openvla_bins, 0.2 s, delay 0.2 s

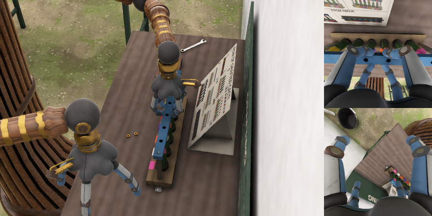R -178 218 1128, 2 71 71, 17 -70 69, 195, tips 0 -110 179, 109 0 179, 0 109 179, -109 0 179. L 26 4 1603, 1 70 72, 59 57 -57, 44, tips 0 32 178, 31 2 177, -3 -31 178, -32 -3 178. Base. Camera 1328, -2 -71 -71

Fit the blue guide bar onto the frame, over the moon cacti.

128 128 128 128 128 128 255 128 128 128 128 128 128 128 128 128 128 128 128 128 129 130 128 128 128 37 128 128 128 128 128 128 128 128 127 128 128 128 128 128 128
